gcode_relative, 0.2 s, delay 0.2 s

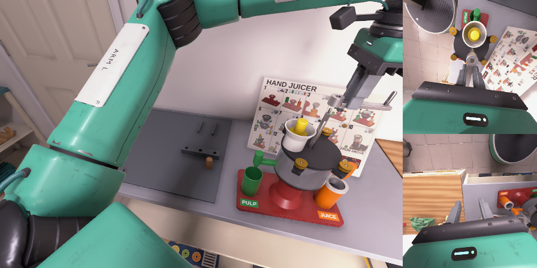R 545 -391 361, 0 0 -100, -50 87 0, 43. L 569 -5 378, 0 1 -100, 90 43 0, 15. Base. Head 36 40. Camera 124 48 566, 62 45 -64, 59 -81 0

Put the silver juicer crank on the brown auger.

T2 G91 G1 X1.1 Y0.3 Z-7.0 A-0.1 B0.2 C0.2 S7.2
